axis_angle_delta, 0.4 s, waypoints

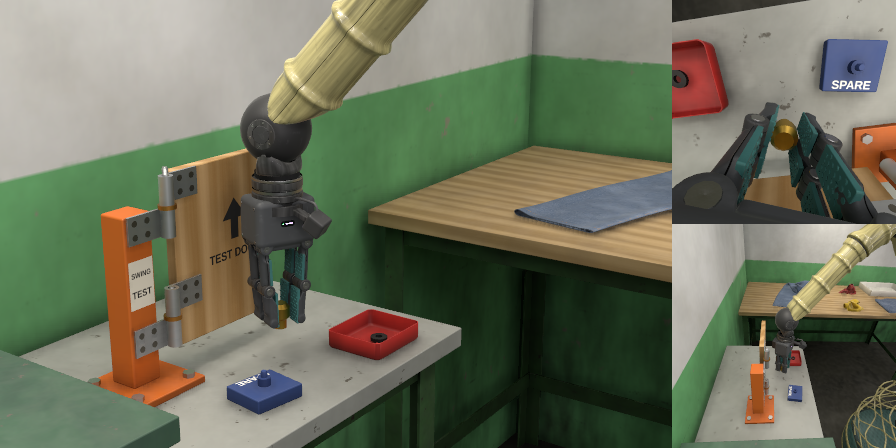R 755 0 79, 1 0 -100, 35 94 1, 24. Camera -120 894 555, 63 -72 -28, -76 -65 -1

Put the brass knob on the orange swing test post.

position: 0.1 3.6 15.9; rotation: 0.09 -0.09 0.99 28.2; gripper: 0.0
